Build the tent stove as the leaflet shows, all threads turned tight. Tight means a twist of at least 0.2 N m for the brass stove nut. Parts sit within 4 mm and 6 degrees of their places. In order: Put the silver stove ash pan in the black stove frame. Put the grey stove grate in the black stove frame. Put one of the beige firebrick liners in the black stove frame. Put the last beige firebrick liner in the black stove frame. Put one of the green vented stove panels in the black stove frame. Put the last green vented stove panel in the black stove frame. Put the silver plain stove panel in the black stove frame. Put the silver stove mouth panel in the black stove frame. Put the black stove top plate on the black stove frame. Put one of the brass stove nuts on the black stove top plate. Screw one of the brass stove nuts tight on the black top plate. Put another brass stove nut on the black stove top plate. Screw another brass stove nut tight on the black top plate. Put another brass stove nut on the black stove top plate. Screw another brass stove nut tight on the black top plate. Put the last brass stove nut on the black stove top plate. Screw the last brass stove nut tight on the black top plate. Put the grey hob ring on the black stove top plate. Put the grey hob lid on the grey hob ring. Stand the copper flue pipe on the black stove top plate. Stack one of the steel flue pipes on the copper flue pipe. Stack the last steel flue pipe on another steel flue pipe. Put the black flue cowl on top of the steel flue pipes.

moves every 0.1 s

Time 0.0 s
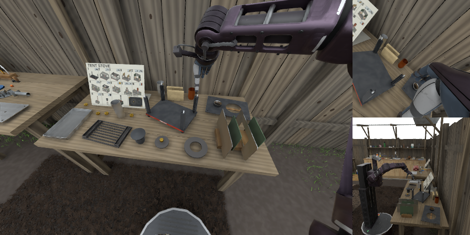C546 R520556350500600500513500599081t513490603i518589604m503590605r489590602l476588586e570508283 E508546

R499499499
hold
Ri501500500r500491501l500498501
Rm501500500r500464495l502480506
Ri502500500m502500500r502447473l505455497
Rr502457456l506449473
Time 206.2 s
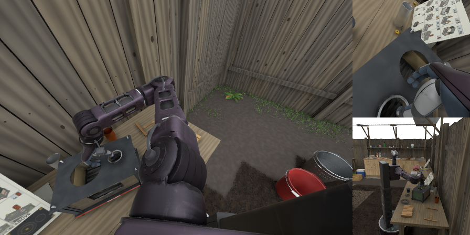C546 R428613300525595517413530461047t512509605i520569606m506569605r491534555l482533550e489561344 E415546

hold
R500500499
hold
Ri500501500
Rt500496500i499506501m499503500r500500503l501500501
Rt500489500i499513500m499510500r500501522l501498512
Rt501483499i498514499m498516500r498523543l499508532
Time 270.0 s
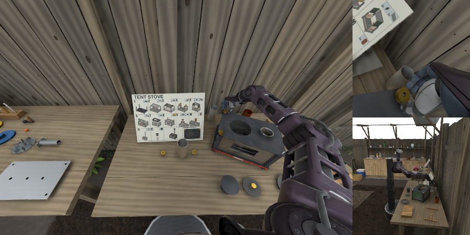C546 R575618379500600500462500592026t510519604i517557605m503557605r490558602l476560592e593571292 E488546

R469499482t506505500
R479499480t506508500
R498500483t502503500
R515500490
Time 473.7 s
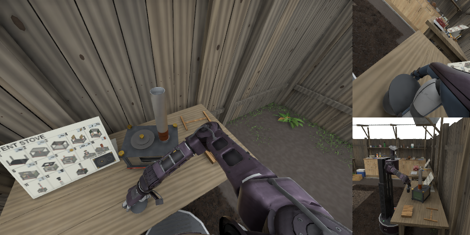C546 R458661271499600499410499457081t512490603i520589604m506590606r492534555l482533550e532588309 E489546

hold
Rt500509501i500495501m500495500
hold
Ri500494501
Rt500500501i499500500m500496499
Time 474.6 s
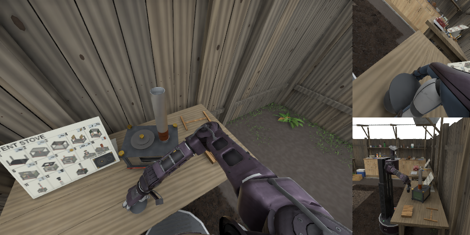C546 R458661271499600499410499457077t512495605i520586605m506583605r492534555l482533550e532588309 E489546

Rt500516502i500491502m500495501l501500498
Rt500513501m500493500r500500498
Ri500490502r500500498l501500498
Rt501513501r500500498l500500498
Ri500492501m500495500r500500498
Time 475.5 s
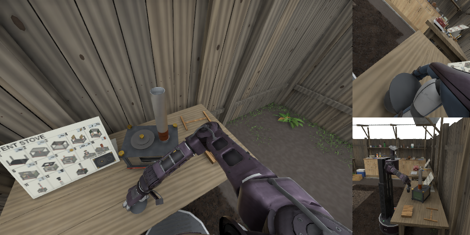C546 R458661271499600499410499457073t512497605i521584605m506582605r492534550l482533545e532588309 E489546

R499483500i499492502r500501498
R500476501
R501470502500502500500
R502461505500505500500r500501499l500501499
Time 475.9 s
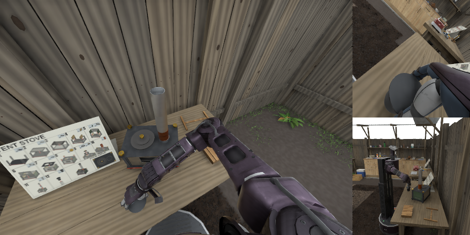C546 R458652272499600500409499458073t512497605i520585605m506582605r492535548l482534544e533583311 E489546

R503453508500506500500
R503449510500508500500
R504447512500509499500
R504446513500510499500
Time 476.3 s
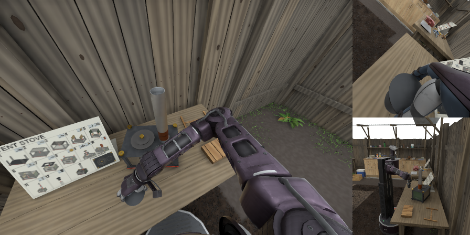C546 R459636275499600500406499466073t512497605i520585605m506582605r492536548l482535543e538573315 E489546

R505446514500510500500
R505447514500511500500e513461506
R505448514500511500500
R504447514500512500500
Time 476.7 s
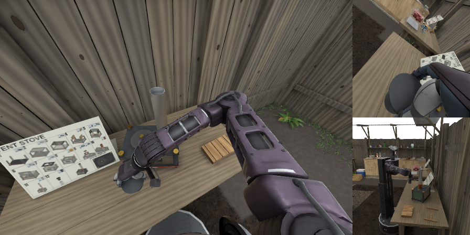C546 R462613282499600500402499481073t512497605i520585605m506582605r492536548l482535543e543558317 E489546

R504447514500513500500
R504447515500513500500
R505448514500513500500
R505448514500513500500
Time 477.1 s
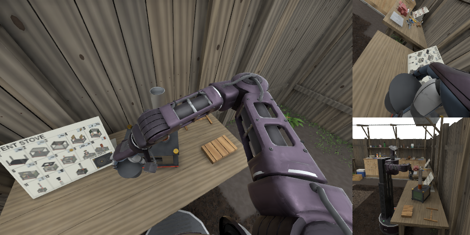C546 R464595287499600500400499496073t512497605i520585605m506582605r492536548l482535543e549544317 E489546

R505447514500514499500e511462492
R504447514500514499500e510462490
R504447514500514500500e510463488
R504447514500514500500
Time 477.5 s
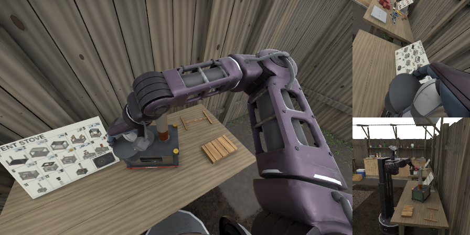C546 R466574293499600500401499515073t512497605i520585605m506582605r492536548l482535543e553530313 E489546

R504447515500514500500
R505448515500514500500
R505448517500513500500e506472485
R507450520500513500500e508468481
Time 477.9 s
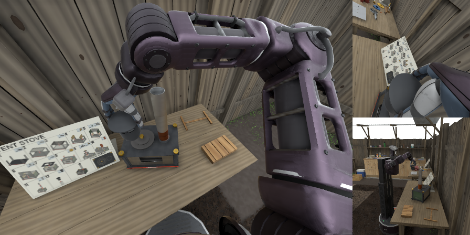C546 R468552300499600500406499535073t512497605i520585605m506582605r492536548l482535543e556519308 E489546

R508452524500512500500e508466478
R510457530501512500500e509470478
R512464535501512500500e507476481
R514474542501512500500e506487488
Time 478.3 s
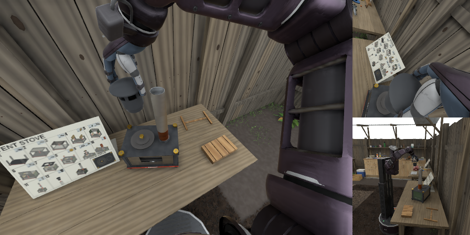C546 R473535312499600500413499550073t512497605i520585605m506582605r492536548l482535543e559507300 E489546

R516485546500511500500e505493493
R517497550500510499500e505499498
R517505549501509500500e504504502
R515514542501507500500
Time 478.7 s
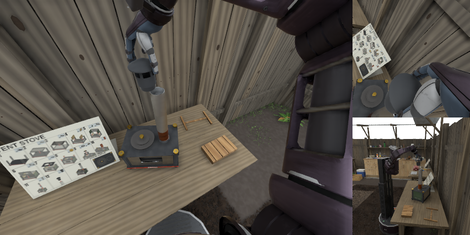C546 R479532330499600500421500561073t512497605i520585605m506582605r492536548l482535543e561507299 E489546

R512519534501506500500
R507519521
R503515510500503499500
R499508501500501500500
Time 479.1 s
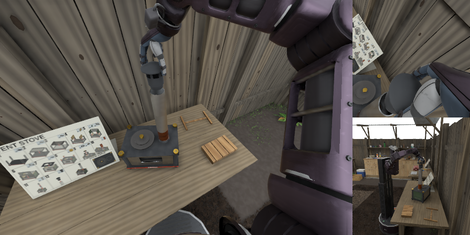C546 R483539340499600500425500566073t512497605i520585605m506582605r492536548l482535543e562511301 E489546

hold
R499500498501500500500
hold
hold
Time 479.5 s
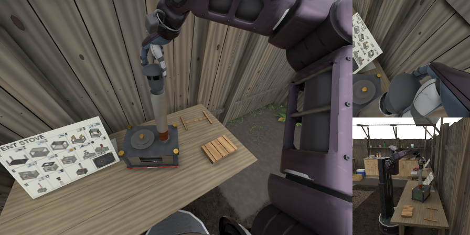C546 R483540341499600500425499566073t512497605i520585605m506582605r492536548l482535543e562512301 E489546

R499499498499500501500
R500499498496500502500
R501501499495500502500
R501502499
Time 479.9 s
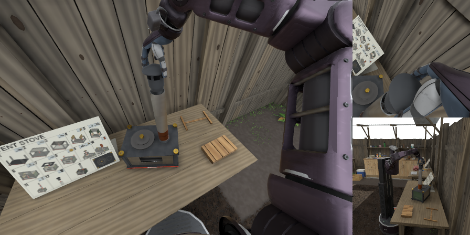C546 R484541340497600496425501566073t512497605i520585605m506582605r492536548l482535543e563512302 E489546

R500504499
R499503498
R499503498
R499503498
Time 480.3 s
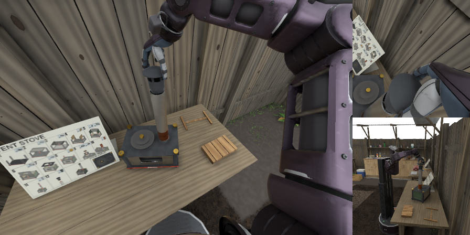C546 R484542340497600496425501566073t512497605i520585605m506582605r492536548l482535543e563513302 E489546

R499503499
R499503499
R499503499
R499504498
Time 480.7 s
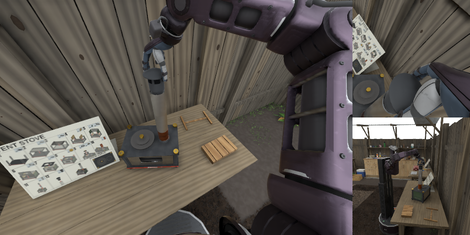C546 R484544340497600496425501566073t512497605i520585605m506582605r492536548l482535543e563514303 E489546

R499505498
R499506499
R499505499
R499504499
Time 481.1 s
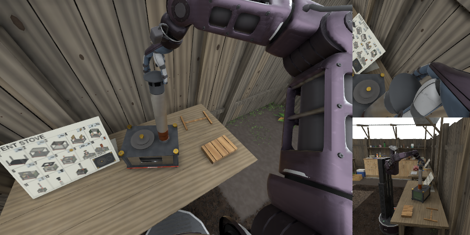C546 R484546341497600496425501566073t512497605i520585605m506582605r492536548l482535543e564515303 E489546

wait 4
R499501499t501506501i499496501m500498500
Rt500499500i500499500m500500501
Rt500498500i500502500m500502500
Rt500496500i500504499m500504500
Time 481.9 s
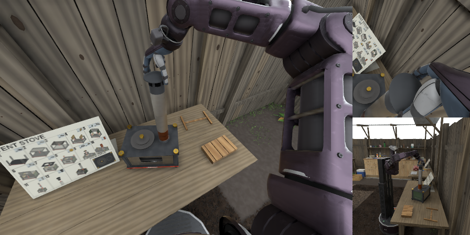C546 R484547341497600496425501566077t512495604i521586605m506582606r492536548l482535543e564515303 E489546

Rt500495499m500507499r500500501l500500501
Rt500495499r500499504l500500503
Ri499502499r500499503l500499503
Rr500497503l501498504
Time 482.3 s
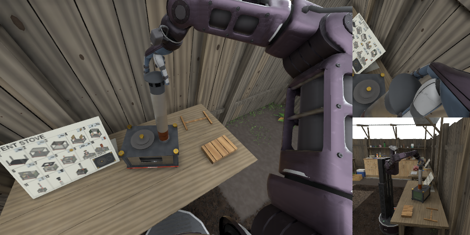C546 R484547341497600496425501566081t512490603i520588605m506589605r492535550l482535545e564515303 E489546

Rt501500500r500498503l500499503
hold
Ri500503499r500500502l500500501
Rr500501502l501499502
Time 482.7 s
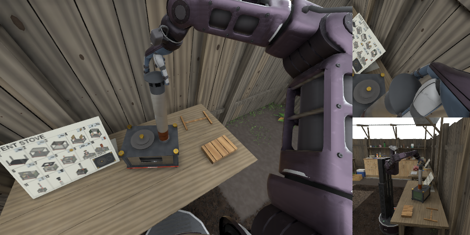C546 R484547341497600496425501566081t513489603i520589604m506589605r492533554l482533548e564515303 E489546

hold
Ri501500500
hold
R498499498
Ri500499500
R498499498
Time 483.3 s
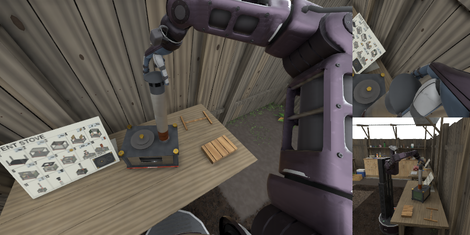C546 R483547340497600496425501566081t513490603i520589604m506589605r492534555l482533550e564515303 E489546

hold
hold
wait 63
R499488499e499493496
R499477498
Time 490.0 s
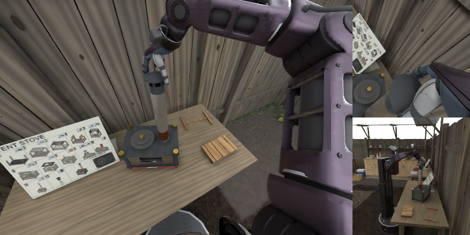C546 R483546340497600496425501566081t513490603i520589604m506589605r492534555l482533550e564514303 E489546

R500469494
R501470487
R504475469
R506483450e518485480
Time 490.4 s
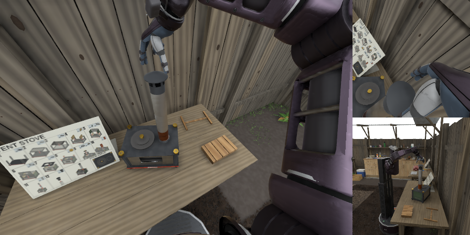C546 R484535335497600496425501566081t513490603i520589604m506589605r492534555l482533550e564510300 E489546

R508492437e524486477
R509499436e523489478
R507504447e519493483
R505505463
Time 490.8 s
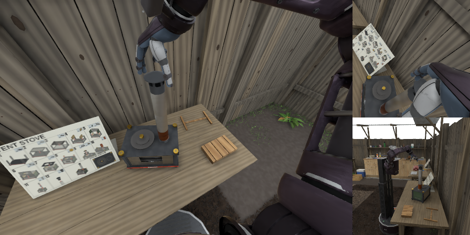C546 R488533313497600496425500566081t513490603i520589604m506589605r492534555l482533550e572505292 E489546

R501503481
R499501493
hold
hold
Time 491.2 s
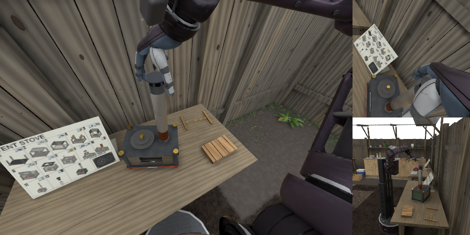C546 R488534308497600496425501566081t513490603i520589604m506589605r492534555l482533550e573504290 E489546

hold
hold
hold
hold
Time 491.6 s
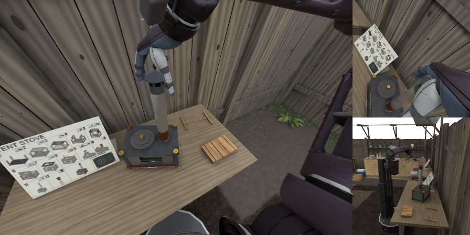C546 R488534308497600496425501566081t513490603i520589604m506589605r492534555l482533550e573504290 E489546

hold
hold
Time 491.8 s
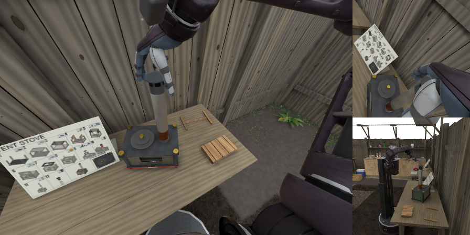C546 R488534308497600496425501566081t513490603i520589604m506589605r492534555l482533550e573504290 E489546

hold
hold
hold
hold
hold
R499500499
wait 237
done
